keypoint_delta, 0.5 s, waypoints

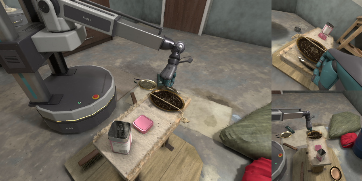R 193 533 664, 10 99 -10, -66 -1 -75, 0, tips 18 37 105, 19 56 103, 7 34 81, -8 30 73, -18 31 66. Camera 549, -1 64 77, 100 2 0

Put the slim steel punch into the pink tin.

R505489498492502504492501503t501511493i502491494m500500497r500500497l501500498
